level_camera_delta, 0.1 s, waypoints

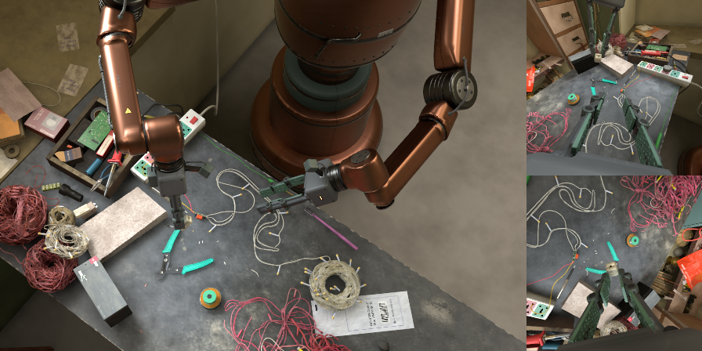R -161 1495 563, 4 94 -34, 17 -34 -92, 20. L 50 1507 617, -83 55 -6, 15 33 93, 42. Camera 1686, 2 91 41, 100 -3 0

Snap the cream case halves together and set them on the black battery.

R418502431496483549480 L500500500500500500500
